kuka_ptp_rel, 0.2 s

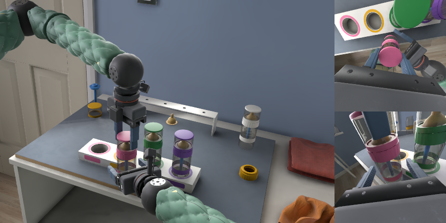R joints 87 56 -107 135 -16 -7 -89, 573 -1 75, 27 94 -22, 96 -27 0, 86. L joints 108 32 -96 124 -76 84 -88, 570 -2 167, 0 0 -100, 2 -100 0, 55. Torso joints 488. Base. Camera 64 -633 675, 65 61 -45, 71 -70 6

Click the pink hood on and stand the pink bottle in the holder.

L: PTP_REL {A1 0.55, A2 0.09, A3 0.67, A4 -0.16, A5 0.91, A6 0.60, A7 -0.15}
L: GRIP(45.0)
